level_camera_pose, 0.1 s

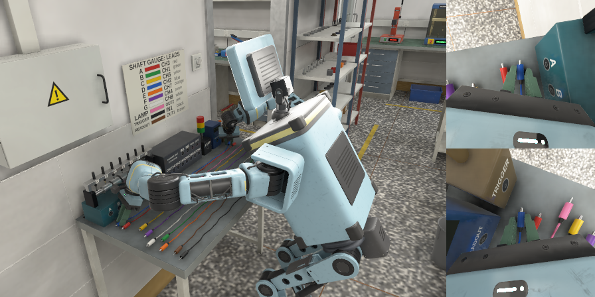R 9 813 1753, -2 87 50, 100 -1 7, 19. L -416 813 1060, -41 86 -29, -57 1 82, 19. Base. Camera 829, -1 44 90, 100 3 0
R502703688498587550600499507019 L396703515459586471443501582019 B500500500

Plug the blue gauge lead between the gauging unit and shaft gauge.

hold
